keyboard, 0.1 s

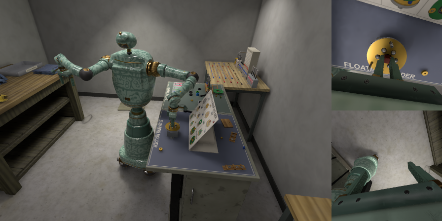R -839 625 1452, 0 100 0, -93 0 38, 110. L 62 765 1060, 0 100 0, -11 0 -99, 15. Base. Camera 849, 1 52 85, 100 -1 0

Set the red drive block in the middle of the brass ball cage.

L> f1 z10
